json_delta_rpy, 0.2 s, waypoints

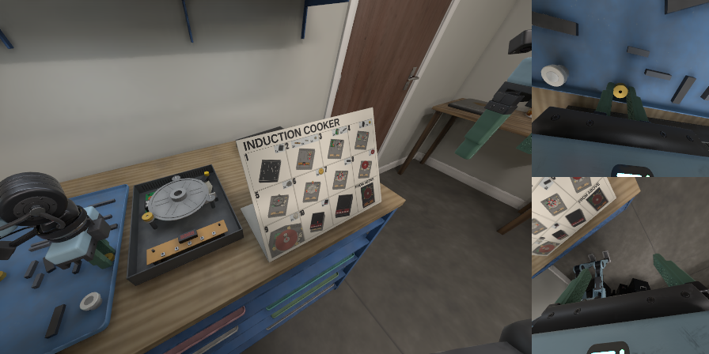R 402 -420 1155, 0 0 -100, 0 -100 0, 110. L 450 346 879, -1 0 -100, 95 30 -1, 24. Base. Camera 203 -11 1306, 75 -10 -65, -13 -99 0

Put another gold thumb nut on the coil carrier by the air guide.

{"left": {"position": {"x": 0.1, "y": -0.1, "z": 0.3}, "rotation": {"roll": 0.0, "pitch": 0.1, "yaw": -0.2}, "grip": 0.00}, "base": {"forward": 0.4, "left": 0.5, "turn_left": 0.0}}
